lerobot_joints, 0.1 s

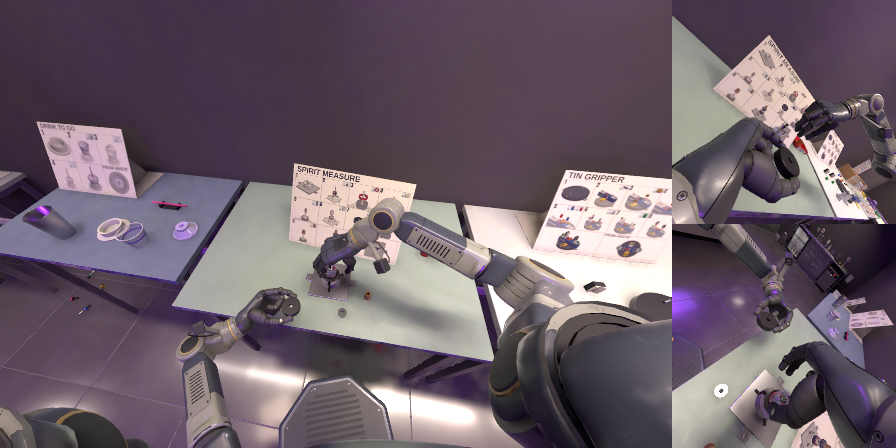R joints 47 56 -88 99 80 -67 -41, 411 -57 162, 1 0 -100, 6 100 0, 49, tips 16 14 124, 24 79 125, 7 79 125, -10 41 63, -22 39 57. L joints 43 -12 -13 82 86 -94 -20, 341 76 136, -20 -98 0, -98 20 0, 28, tips 15 -17 124, 15 -74 125, 7 -45 62, -10 -43 56, -22 -42 50. Torso joints 724. Base. Head -9 50. Camera 110 -12 731, 64 -10 -76, -15 -99 0
{"right_j1.pos": 47.4, "right_j2.pos": 56.2, "right_j3.pos": -88.5, "right_j4.pos": 98.9, "right_j5.pos": 79.8, "right_j6.pos": -66.9, "right_j7.pos": -41.3, "right_grip.pos": 52, "right_thumb_x.pos": 15.6, "right_thumb_y.pos": 14.4, "right_thumb_z.pos": 123.8, "right_index_x.pos": 23.7, "right_index_y.pos": 79.0, "right_index_z.pos": 124.9, "right_middle_x.pos": 6.6, "right_middle_y.pos": 78.7, "right_middle_z.pos": 125.0, "right_ring_x.pos": -9.9, "right_ring_y.pos": 41.3, "right_ring_z.pos": 63.0, "right_little_x.pos": -21.6, "right_little_y.pos": 39.3, "right_little_z.pos": 57.4, "left_j1.pos": 42.7, "left_j2.pos": -11.9, "left_j3.pos": -12.7, "left_j4.pos": 81.8, "left_j5.pos": 86.1, "left_j6.pos": -93.6, "left_j7.pos": -20.0, "left_grip.pos": 29, "left_thumb_x.pos": 14.9, "left_thumb_y.pos": -17.0, "left_thumb_z.pos": 124.3, "left_index_x.pos": 14.9, "left_index_y.pos": -74.4, "left_index_z.pos": 125.4, "left_middle_x.pos": 6.6, "left_middle_y.pos": -45.2, "left_middle_z.pos": 62.3, "left_ring_x.pos": -10.1, "left_ring_y.pos": -43.2, "left_ring_z.pos": 55.7, "left_little_x.pos": -21.7, "left_little_y.pos": -42.0, "left_little_z.pos": 50.4, "t1.pos": 723.7, "forward.pos": 0.0, "left.pos": 0.0, "turn_left.pos": 0.0, "pan.pos": -8.7, "tilt.pos": 49.8}

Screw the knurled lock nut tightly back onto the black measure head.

{"right_j1.pos": 53.5, "right_j2.pos": 52.7, "right_j3.pos": -95.2, "right_j4.pos": 102.7, "right_j5.pos": 78.8, "right_j6.pos": -66.9, "right_j7.pos": -47.2, "right_grip.pos": 52, "right_thumb_x.pos": 15.6, "right_thumb_y.pos": 14.1, "right_thumb_z.pos": 123.8, "right_index_x.pos": 23.7, "right_index_y.pos": 79.1, "right_index_z.pos": 124.8, "right_middle_x.pos": 6.5, "right_middle_y.pos": 78.2, "right_middle_z.pos": 125.0, "right_ring_x.pos": -9.6, "right_ring_y.pos": 40.8, "right_ring_z.pos": 64.6, "right_little_x.pos": -21.4, "right_little_y.pos": 39.1, "right_little_z.pos": 58.8, "left_j1.pos": 41.2, "left_j2.pos": -8.8, "left_j3.pos": -18.6, "left_j4.pos": 80.5, "left_j5.pos": 89.4, "left_j6.pos": -83.2, "left_j7.pos": -18.1, "left_grip.pos": 13, "left_thumb_x.pos": 16.0, "left_thumb_y.pos": -34.9, "left_thumb_z.pos": 121.3, "left_index_x.pos": 16.4, "left_index_y.pos": -57.5, "left_index_z.pos": 122.2, "left_middle_x.pos": 6.6, "left_middle_y.pos": -44.4, "left_middle_z.pos": 62.9, "left_ring_x.pos": -10.2, "left_ring_y.pos": -43.5, "left_ring_z.pos": 55.6, "left_little_x.pos": -21.3, "left_little_y.pos": -42.0, "left_little_z.pos": 50.4, "t1.pos": 724.2, "forward.pos": -0.1, "left.pos": 0.0, "turn_left.pos": 0.0, "pan.pos": -8.7, "tilt.pos": 49.7}
